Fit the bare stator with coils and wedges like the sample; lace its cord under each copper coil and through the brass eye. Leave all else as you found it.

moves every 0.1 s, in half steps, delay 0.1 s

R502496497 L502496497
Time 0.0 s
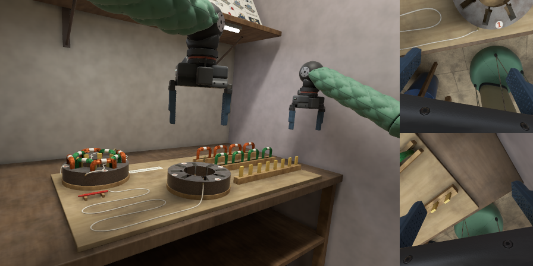C509 R605528492500600500598500521110e667518391 L501516391500600500598500521110e446457277

B502503502
R503498499 B506510508
B512519516
L494502501 B517527523
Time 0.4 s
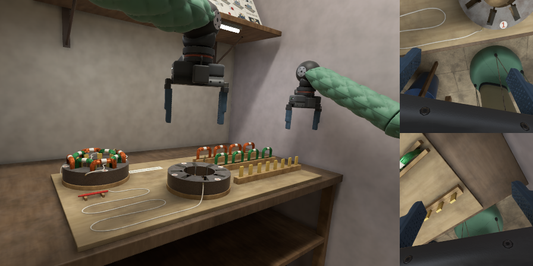C509 R600528492500600500597500523110e664518392 L497515390500600500597500522110e444457276

B521534529
B524539533
B526542536
B525541535
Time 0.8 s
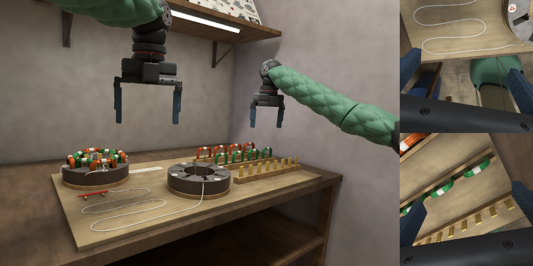C509 R562528494500600500595500532110e638517399 L469517383500600500595500531110e429457265

B523539533
B521535529
B517527523
B511517515
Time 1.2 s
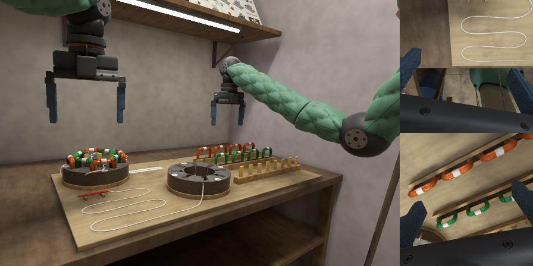C509 R525528492501600500592499540110e609518405 L443516373501600500592499540110e414457251

B505509508
hold
hold
hold
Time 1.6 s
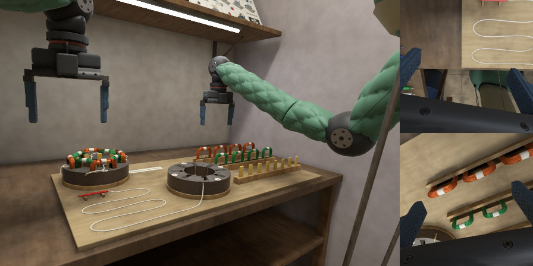C509 R518528491500600500591500542110e601518406 L438516370500600500591500542110e409458247

hold
hold
hold
R501496498
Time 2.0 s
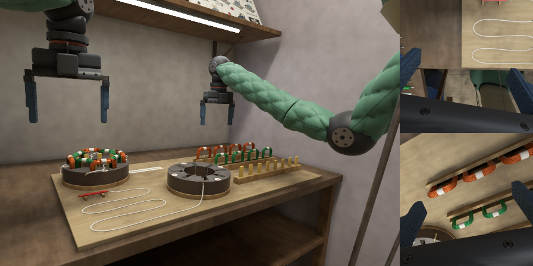C509 R518528491500600500591500542110e600518406 L438516370500600500591500542110e410457247

hold
hold
R495500497503498507500 L516498516500506500460
R483502493507496514500 L527504535500512500460
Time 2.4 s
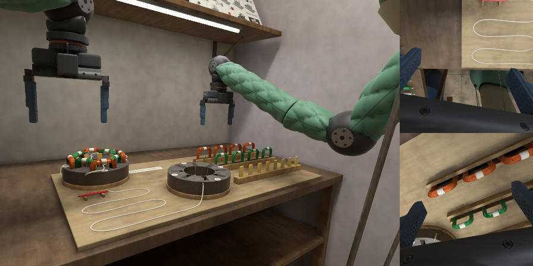C509 R518528491500600500591500542110e601518406 L438516370500600500591500541110e409458247

R475500488512492522500 L539510553500520500460
R470496484513490528500 L549512567500524500460
R468488479513490531500 L558512578500528500460
R471478475510490531500 L562512583502530501463
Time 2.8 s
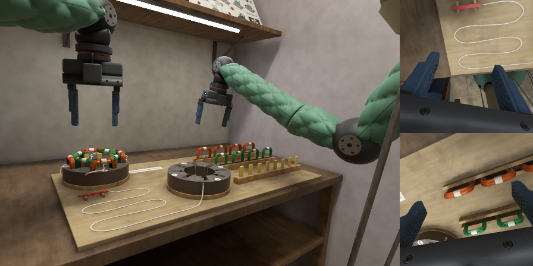C509 R511528489482598508587512548110e602522401 L447519383501600500596499527057e413471260

R477468473508488532500 L565514587502530501500
R487460469506486531500 L563514586500530500500
R496450466503484531500 L563514586500532500500
R507444461502482530500 L561514585502530501500
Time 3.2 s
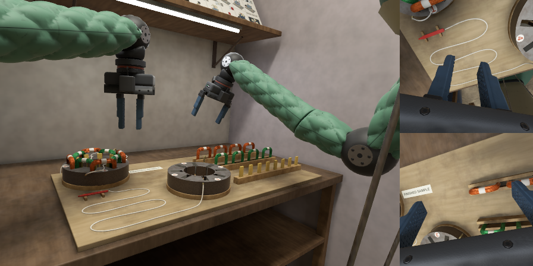C509 R507521482459591510577529557110e604527392 L460523403501600499600499503031e419486282

R523436458498480528500 L562514583502530501500
R537434455496476524500 L562514583500530500500
R553434454497474522500 L565514587500532500500
R565440450497474522500e551510503 L565514590502532501500
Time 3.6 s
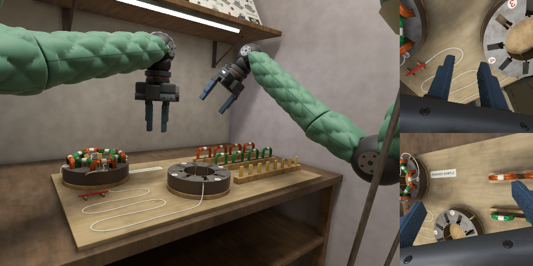C509 R512507473441581501559543568110e608530387 L473527422500600499598500480031e426493304

R576450448500472522500e601510522 L565514587502530501500
R580460445501474520500e641504537 L561512585500530500500
R582474442503476521500e636506517 L562512583501530498500
R582484442504478522500e599512478 L562514583503530499500
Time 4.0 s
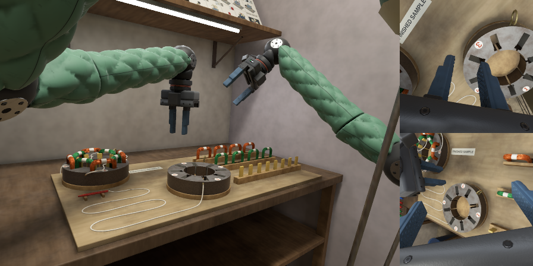C509 R528498462430570489538550578110e629533389 L487530441500600499590500457031e434496326

R580494438507482522500e576520445 L561514585502532501500
R577502436510486521500e571522427 L558512585502532501500
R573514438513490521500e569522416 L560514583501530498500
R573520438514494519500e568518406 L560516583501530498500
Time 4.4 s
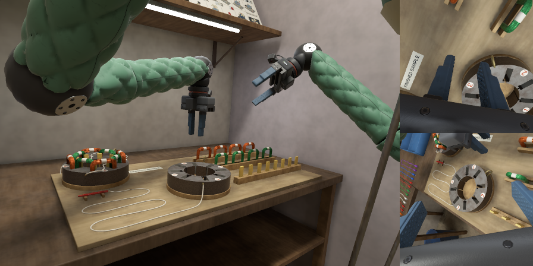C509 R545497449421559484520549585110e650537378 L500534460500600499578500437031e444495345

R573526438516496516500e569512397 L558518578502528501500
R572532440519500511500e567506393 L549518567502524501500
R567536439520502506500e567500393 L536516551502518501500
R564540437521502502500e569494394 L524514533503514499500
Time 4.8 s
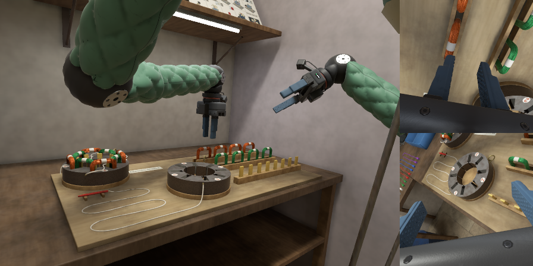C509 R561504436415552491514539591110e666540354 L512539477500600499563499423031e455492362

R563544439523502494500e568486399 L512506515501508498500
R559548441525502488500e567480408
R556554441522500481500e570474422
R554556445521498476500e566470441 L498498499
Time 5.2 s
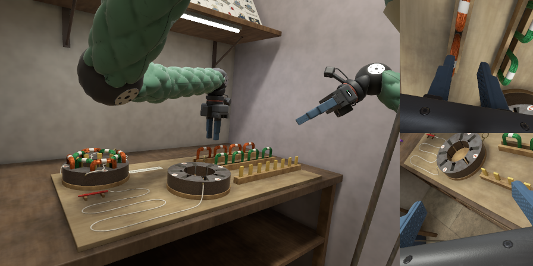C509 R576515423418557502517521596110e682536329 L514540480500600499559499420031e459491367

R547550455518494473500e557472466
R544548460513492470500e551476486
R537544467510492468500e543482507
R531538472507492468500e534486521
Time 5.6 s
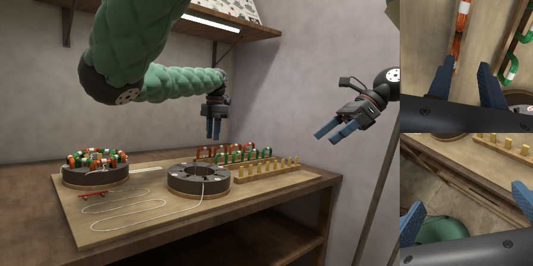C509 R586526414431573506515505599110e696529318 L514541481500600499560500420031e459491367

R523528480503492473500e523492527
R516518484502494479500
R508508491501496488500
hold
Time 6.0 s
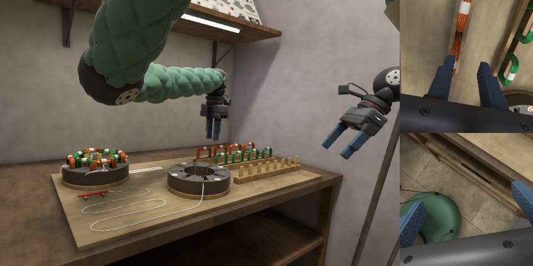C509 R591532410445583506510500599110e703526320 L514541481500600499560500420031e459491367

hold
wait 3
R496496495 L499494494
L497494493
hold
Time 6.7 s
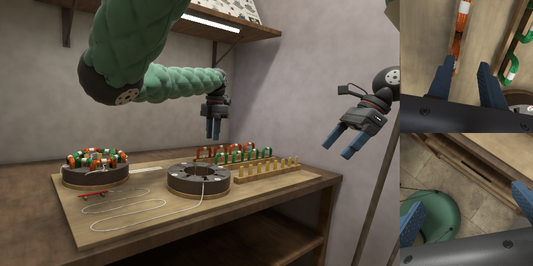C509 R591532410446584505510500600110e703526321 L514540480500600500560500420031e459491367

hold
hold
L484508499
L468522498502500501500
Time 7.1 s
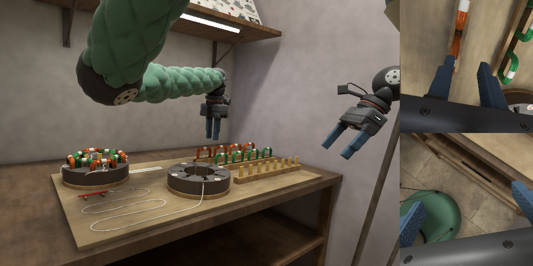C509 R591532410446584505510500599110e703526321 L514540480500600500560500420031e459491366

L462532496
L468536498
L482532498
L494528498
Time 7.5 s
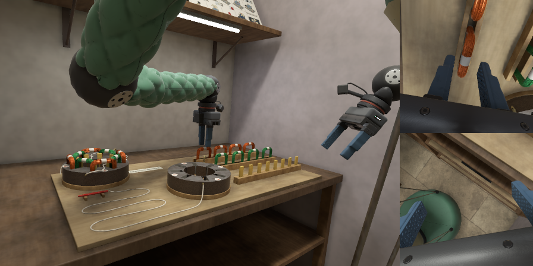C509 R590532410446584505510500599110e703526321 L507547480500600500560500420031e457492364

L499516497500502500500
L499504497
hold
L499498497501500498469
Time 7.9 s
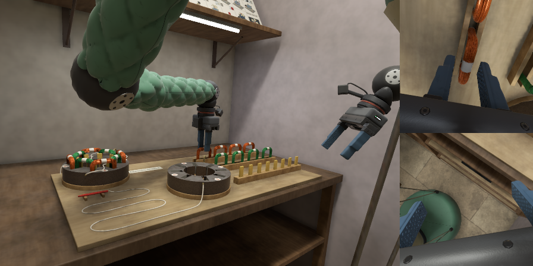C509 R591532410446584505510500599110e703526321 L506552480500600500559500419031e458493363

hold
hold
hold
hold
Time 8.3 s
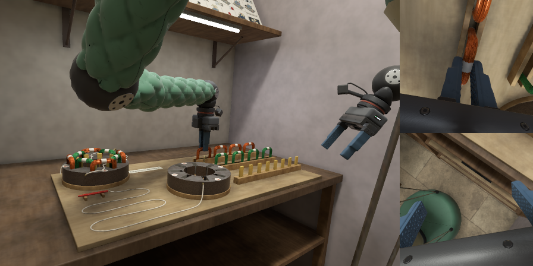C509 R591532410446584505510500599110e703526321 L506552480500600500559500419012e458494363

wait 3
L498478496
L498456496
L499434497
L501424496
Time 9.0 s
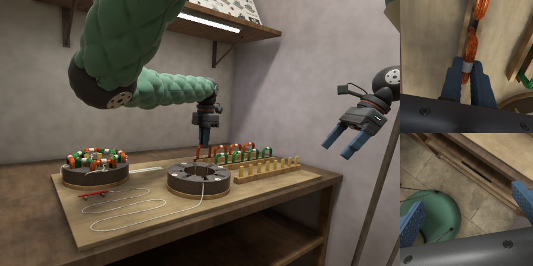C509 R591532410446584505510501599110e703526321 L506547480500600500559500419012e457493363

L501418484
L502422465
L505448436
L505472410
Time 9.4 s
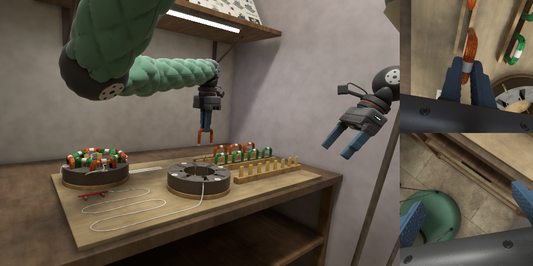C509 R591532410446584505510501600110e703526321 L507531477500600501559500419012e452489363

L507492396
L507496394
L508500395
R501498498 L508500395499500502500
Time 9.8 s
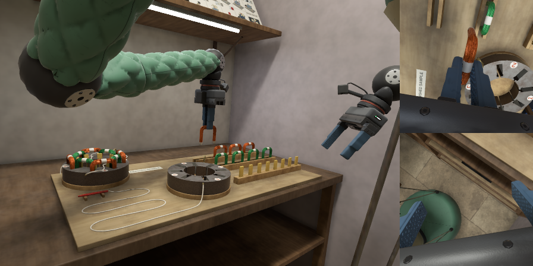C509 R591532410446584505510500599110e703526321 L509528456500600501559501419012e444493349

L508500395
L508500395
L508500395
L509500393
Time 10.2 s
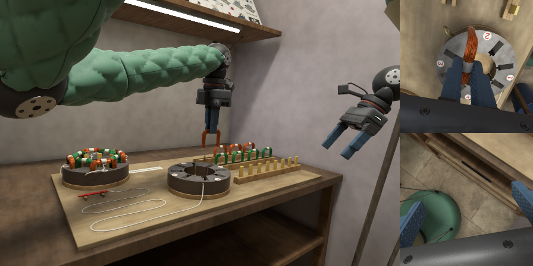C509 R591532410446584505510500599110e703526321 L510528434499600501559501419012e438496333

L510500396
L509502405
L505516424
L504530455
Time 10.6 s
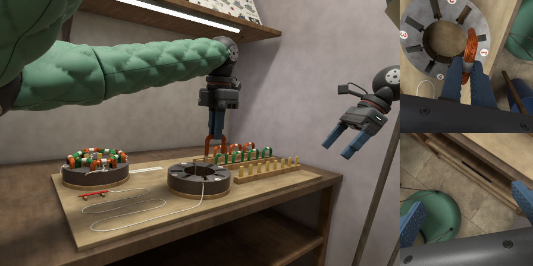C509 R591532410446584505510500600110e703526321 L512528411500600501559501419012e432497317

L503536478
L502532494
L501518498
L501504498
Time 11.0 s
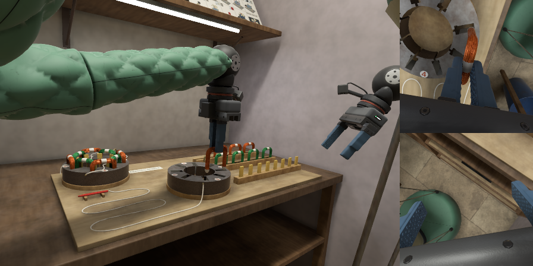C509 R590532410446584505510500599110e703527321 L513536405500600500559500419012e432499311

hold
hold
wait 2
L503498499
hold
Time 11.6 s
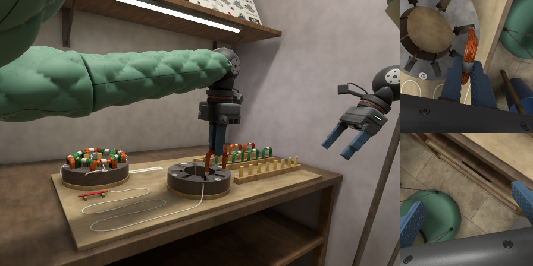C509 R590532410446584505510500599110e703526321 L513537405500600500559500419012e432499311

hold
hold
L499504497
L498512496
L499516497
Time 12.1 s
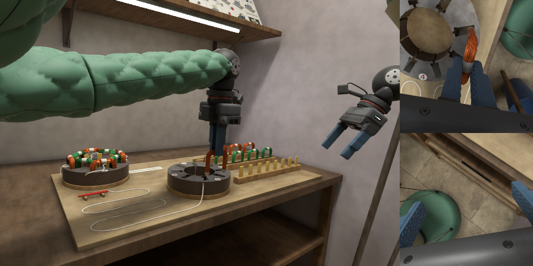C509 R590532410446584505510500599110e703526321 L513537406500600500559500419012e432499311

L501514498
L500516500
L500520500
L501522498
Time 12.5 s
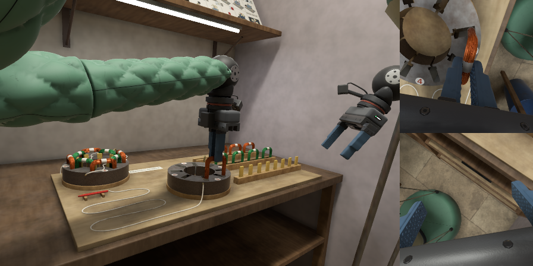C509 R590532410446584505510500599110e703527321 L513541405500600500559500419012e433500310

L501520498
L501520498
L501520498
L501512498
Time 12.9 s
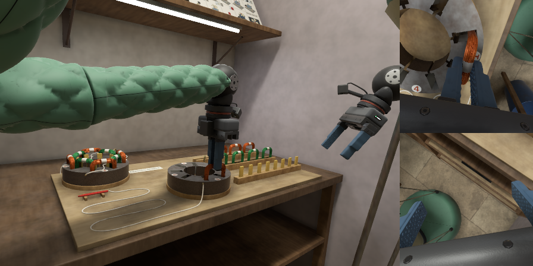C509 R590532410446584505510500599110e703527321 L513547406500600500559500419012e433501308

L501504498500498500510
L501500498500500500509
hold
L501498498500500500500
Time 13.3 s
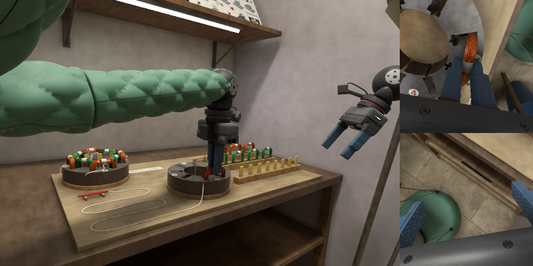C509 R590532410446584505510500599110e703526321 L513549406500600500559500420012e434502308

hold
hold
hold
L500472500500500500509
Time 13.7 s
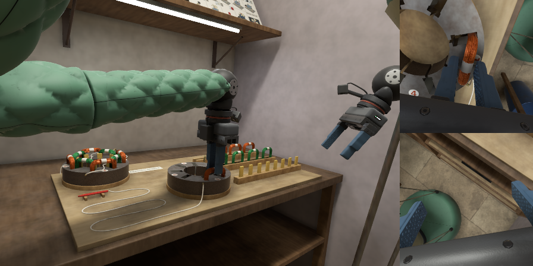C509 R590532410446584505510500599110e703527321 L513549406500600500559500419021e434502308

L502448508
L507454543
L513472581
L516488602
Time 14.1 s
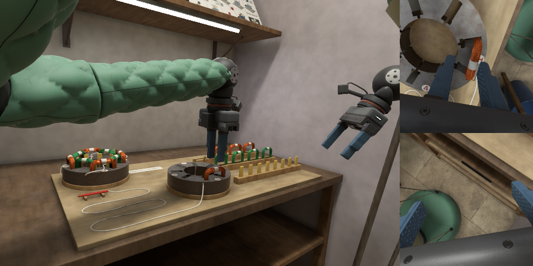C509 R590532410446584505510500599110e703527321 L513541412500600500559500419030e434500313

L517494610
L517496610
L516496605
L516496605
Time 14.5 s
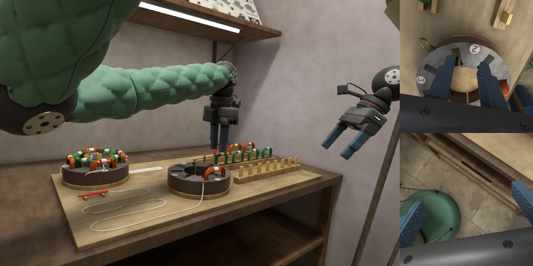C509 R591532410446584505510501599110e703527321 L517540437500600499559499419030e443501333

L515496607
L513496605
L514496608
L514496608
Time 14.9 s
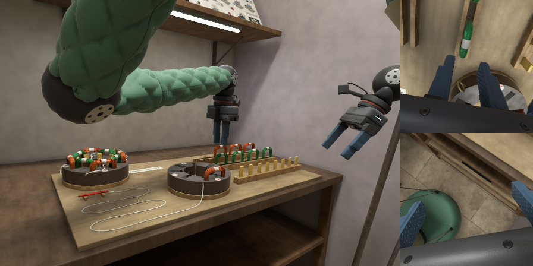C509 R591532410446584505510500599110e703526321 L520540461500600499559499419030e453499352

L513498605
L512500600
L510504589
L509510569
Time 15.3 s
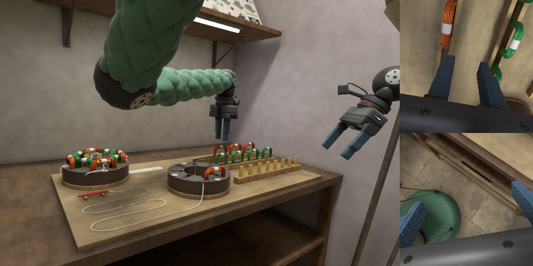C509 R591532410446584505510501599110e703526321 L523541484500600499559499419030e465493370

L506516545
L502510523
hold
hold
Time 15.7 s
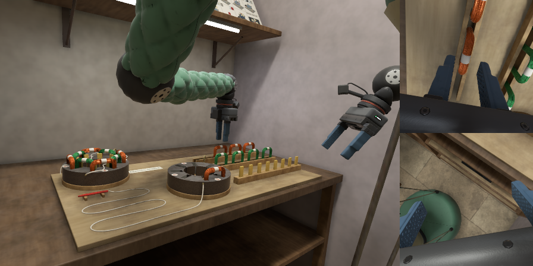C509 R591532410446584505510500600110e703526321 L524544493500600500559500419030e473490378

hold
hold
hold
L496514495e502498504
L491530492
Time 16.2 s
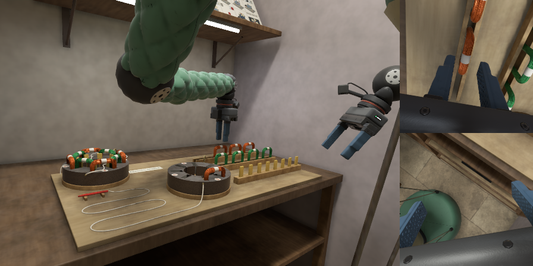C509 R591532410446584505510500599110e703526321 L525544493500600500559500419030e473490378

L491534492
L494528494
L498516496
L499504497
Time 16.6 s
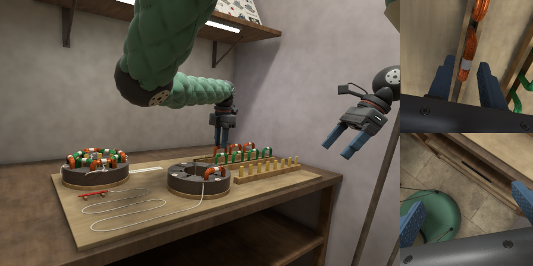C509 R591532410446584505510500599110e703527321 L523551492500600500559500419030e472492376

hold
L499496497501500498470
hold
hold
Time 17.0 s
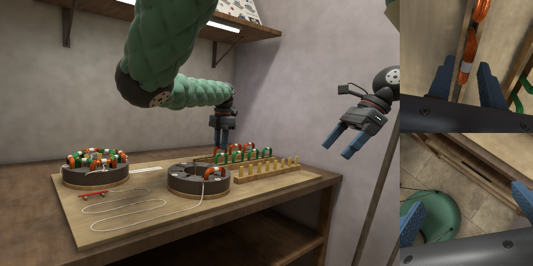C509 R591532410446584505510500599110e703527321 L523552492500600500559500419030e473492376

hold
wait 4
L497496498
hold
hold
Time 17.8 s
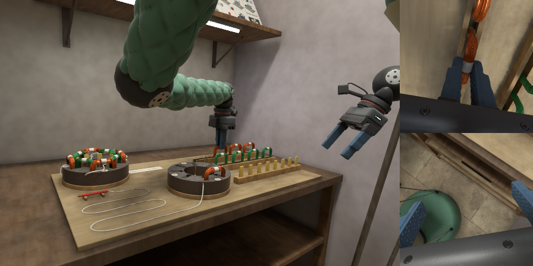C509 R591532410446584505510500599110e703527321 L523552492501600500559500419012e472492376

hold
L499476497
L499454497
L499438497500494500500
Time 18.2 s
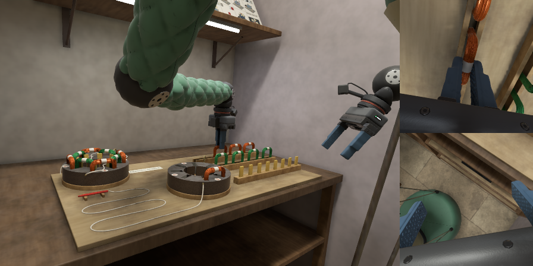C509 R591532410446584505510500599110e703527321 L523550492501600500559500419012e472492376

L499434494500488500500
L498432492500478500500
L497438483500468500500
L497452469500464500500
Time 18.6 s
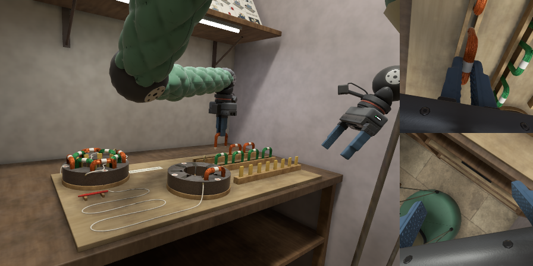C509 R591532410446584505510500599110e703527321 L523537492500600501567500425012e470489377

L494464455500462500500
L495478443500462500500
L494490441498462499500
L494498438498462499500
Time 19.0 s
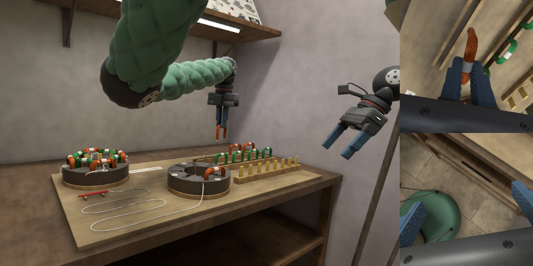C509 R591532410446584505510501600110e703527321 L522529483500600501585500447012e467494371

L494496441500464500500
L494498438499464502500e491526460
L495498439500464500500e477512463
L494498438500464500500e459494468
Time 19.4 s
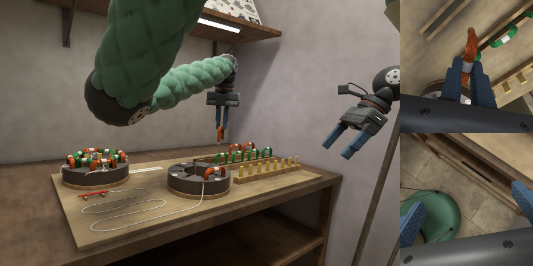C509 R591532410446584505510500599110e703526321 L521529470500600501596500473012e464501360

L492496437498462499500e450484471
L492496440498464499500e457488471
L492498440500464500500e458488469
L495498439500464500500e461490469
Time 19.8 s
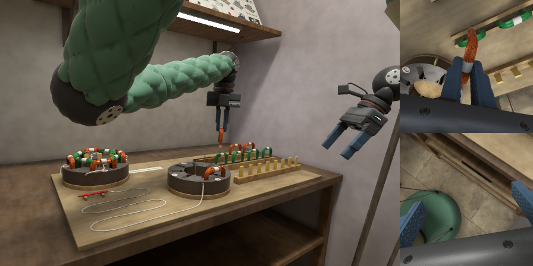C509 R591532410446584505510500599110e703526321 L520529457500600500600500501012e454499352

L494496441498464499500e461486469
L494496438498462499500e470496463
L494496441500464500500e471496464
L496498437500464500500e466492465
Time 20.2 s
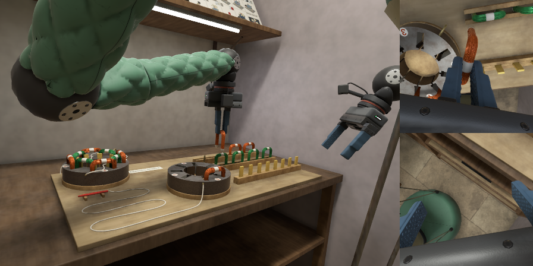C509 R591532410446584505510500599110e704526321 L519529444500600500596500529012e446498344

L492500440500464500500e475500462
L494514448498466499500e493518457
L497528462500472500500
L499534480500484500500
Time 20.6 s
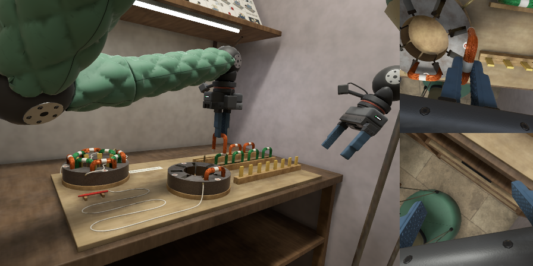C509 R591532410446584505510500599110e703526321 L518531432500600500585500553012e441498334

L500532493
L499520497
hold
hold
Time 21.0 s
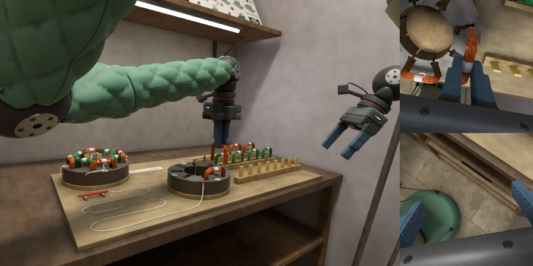C509 R591532410446584505510500599110e703526321 L517538429500600500580500559012e442502330

hold
L501500498
L502506501
L502510501
